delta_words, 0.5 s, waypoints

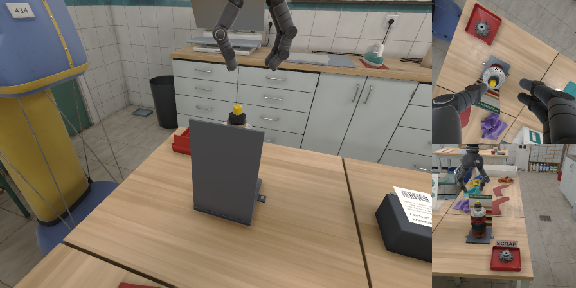R 79 104 489, 6 100 0, 99 -6 9, 63, tips 0 -45 177, 15 40 178, -15 40 178. Camera 460, 1 54 84, 100 -1 0

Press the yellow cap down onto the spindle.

R right 12 up 30 away 32 tipaway 0 close 2t500503500i500500500m500501500
